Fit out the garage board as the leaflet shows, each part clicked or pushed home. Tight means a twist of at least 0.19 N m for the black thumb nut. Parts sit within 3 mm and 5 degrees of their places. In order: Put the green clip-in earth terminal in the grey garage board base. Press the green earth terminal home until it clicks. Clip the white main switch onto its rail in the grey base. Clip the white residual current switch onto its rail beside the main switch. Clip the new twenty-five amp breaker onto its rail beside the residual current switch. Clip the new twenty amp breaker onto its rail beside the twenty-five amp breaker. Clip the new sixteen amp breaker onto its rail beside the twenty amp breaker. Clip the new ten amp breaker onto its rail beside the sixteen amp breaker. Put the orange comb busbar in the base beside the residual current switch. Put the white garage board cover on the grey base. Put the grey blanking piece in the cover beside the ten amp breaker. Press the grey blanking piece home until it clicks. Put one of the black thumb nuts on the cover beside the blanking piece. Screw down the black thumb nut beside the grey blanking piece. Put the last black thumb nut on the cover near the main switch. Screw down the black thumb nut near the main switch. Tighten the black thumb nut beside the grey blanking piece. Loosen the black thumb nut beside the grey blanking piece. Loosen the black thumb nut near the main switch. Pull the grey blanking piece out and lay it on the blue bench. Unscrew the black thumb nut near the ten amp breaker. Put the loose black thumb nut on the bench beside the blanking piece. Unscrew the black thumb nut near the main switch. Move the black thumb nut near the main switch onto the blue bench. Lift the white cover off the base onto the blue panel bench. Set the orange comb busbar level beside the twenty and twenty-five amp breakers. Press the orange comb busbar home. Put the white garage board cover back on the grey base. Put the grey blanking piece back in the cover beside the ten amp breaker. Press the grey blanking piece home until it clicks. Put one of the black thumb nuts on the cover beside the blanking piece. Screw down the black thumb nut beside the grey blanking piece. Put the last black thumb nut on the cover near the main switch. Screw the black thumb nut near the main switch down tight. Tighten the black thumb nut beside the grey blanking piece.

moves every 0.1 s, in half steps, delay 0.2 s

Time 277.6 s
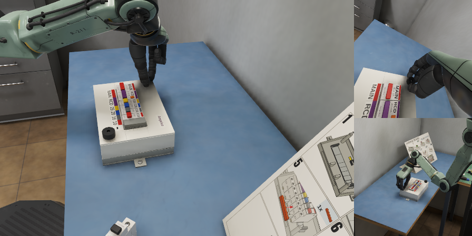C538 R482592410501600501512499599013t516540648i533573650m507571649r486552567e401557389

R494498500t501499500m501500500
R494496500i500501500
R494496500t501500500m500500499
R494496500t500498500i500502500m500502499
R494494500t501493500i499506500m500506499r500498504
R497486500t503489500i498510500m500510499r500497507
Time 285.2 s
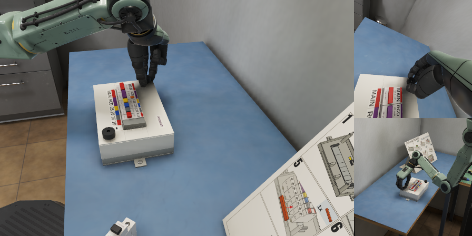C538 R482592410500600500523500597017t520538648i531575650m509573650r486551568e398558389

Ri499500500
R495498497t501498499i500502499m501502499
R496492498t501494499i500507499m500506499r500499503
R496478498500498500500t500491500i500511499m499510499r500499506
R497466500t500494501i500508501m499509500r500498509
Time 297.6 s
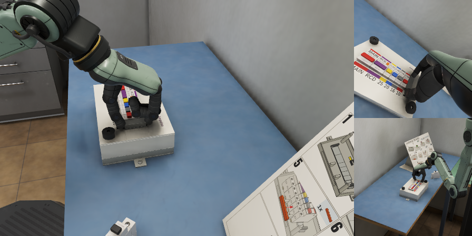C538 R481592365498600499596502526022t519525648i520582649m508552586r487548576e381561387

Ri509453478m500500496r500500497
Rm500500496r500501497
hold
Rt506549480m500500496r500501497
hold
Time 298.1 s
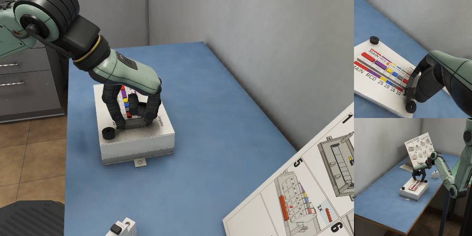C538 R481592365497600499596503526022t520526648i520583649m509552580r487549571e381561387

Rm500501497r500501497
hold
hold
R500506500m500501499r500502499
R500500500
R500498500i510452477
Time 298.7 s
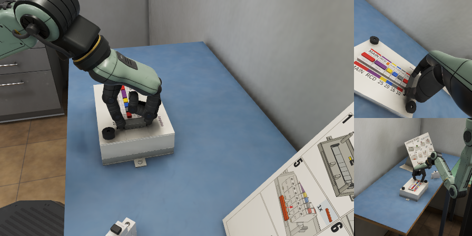C538 R481592365497600499596503526022t520527648i520583649m508553576r487550568e381561387

R498496501
R498492501
R500490500
R501488502
R498496501t505544480i509457478
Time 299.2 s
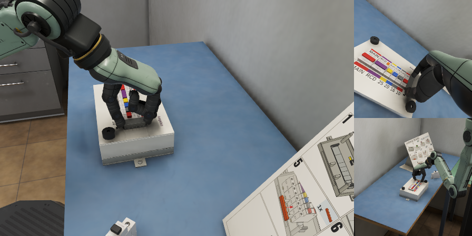C538 R481591365496600499596504526020t520529648i520582649m508554576r487552567e382561387

R498494501
R498492501
hold
R498492501
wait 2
R498498501500500500500
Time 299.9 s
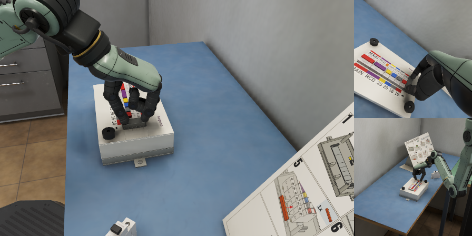C538 R481590365497600499596503527012t520534648i521576649m508554576r487552567e382561387

hold
hold
hold
R500500500500500500500
hold
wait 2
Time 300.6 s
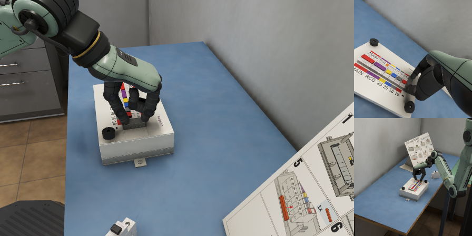C538 R481590365497600500596503526012t520534648i521576649m508554576r487552567e382561387

hold
Rt505539482i508461481m500500501r500499501
Rt502519494i503482494m500499506r500498505
Rt500493501i500508501m499499510r500497509
Rt500484501i499518501m499499511r500500508
Rt499481501i498521501r500499507
Rt499482500i498516500
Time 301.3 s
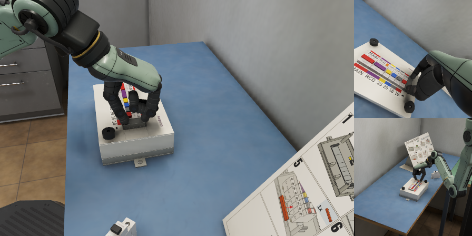C538 R481589365497600500596503526019t520530648i521583649m508552585r487550575e382561387

Rt500495500i500504500m500500502
Rt500501500i500499500
Ri500497500
Rt500502500
R500494500
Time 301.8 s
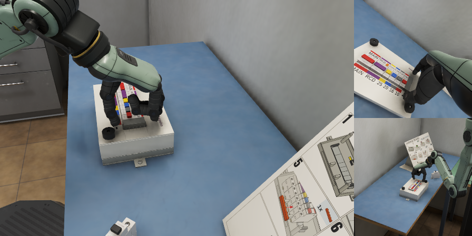C538 R481590365497600500596503526038t519517649i519595650m508552590r487549579e382561387

R501484502498500501500
R501480502
R500482500498500501500
R498488501
hold
R500500500
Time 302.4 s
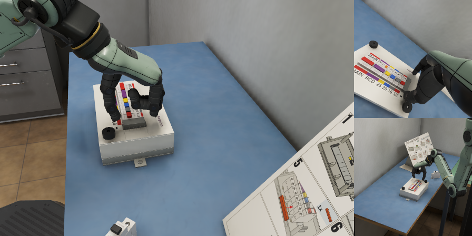C538 R481586365496600498596504526037t519517649i519595650m508552590r487549579e383561386

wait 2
Rt500499500i500501500
Rt500493501i500509501
Rt500482501i500520501
Rt500475500i500525499
Rt500478498i500519498
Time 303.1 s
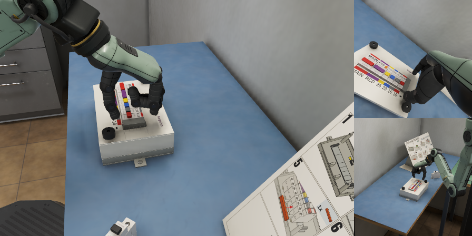C538 R481586366496600499596504526045t519513649i519601651m508552590r487549579e384561386

Ri501510498
hold
hold
hold
Rt500503501i499492502
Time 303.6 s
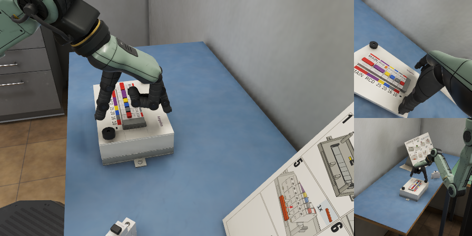C538 R481586366496600499596504526082t519487648i520625648m508552590r487549579e383561386

R500500500502500499500t500506501i499488501
Rt500509501i499487501
Rt500510500i500489500
R499502498t500510500i500490500
R499502498500500497500t500510500i500490497
Rt500510500i500490491
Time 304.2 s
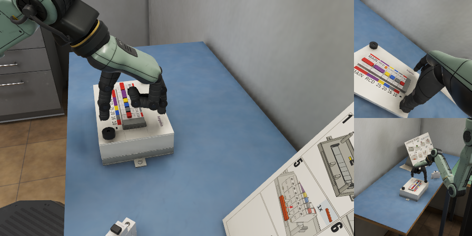C538 R481586365497600499596503526062t519499649i519608650m508552590r487549579e383561386

R500500500500500500500t500510496
Rt501511489i501496492
Rt502510484i502496492
Rt502509494i501494497m500500499
Rt500515501i503484491m500500497r500500498
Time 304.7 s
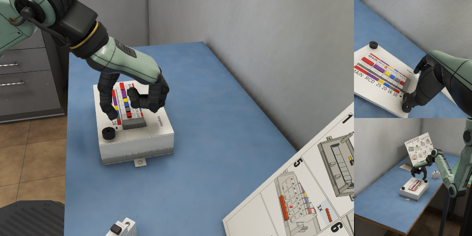C538 R481586365498600499596503527037t520517642i520594639m508552590r487549579e383561386

Rt499499499i500500498m501500500r500500501
Rt499501498i500500501m501500500r500499500
Rt501495491i499507498m500500502r500500501
Rt501496496i500504500
hold
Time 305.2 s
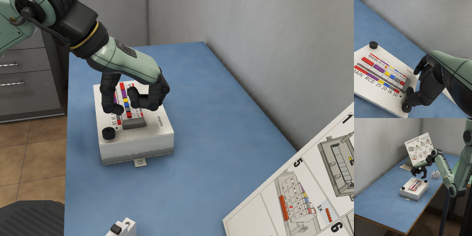C538 R481586365497600499596503527027t520524636i521588635m508552589r487548579e383561386

hold
R497510497500498497500t499498503i499502503
R496520495502498496500
R497526497502500496500i499501501
R498524501
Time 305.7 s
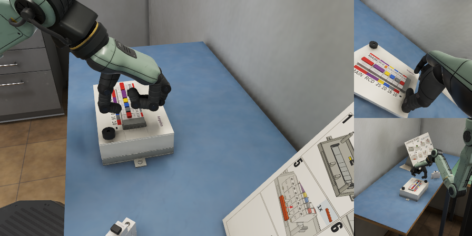C538 R481587365499600500596501527034t521520634i521593636m508552590r487549579e381561387

R498514501
hold
hold
hold
R500502500
R500506500
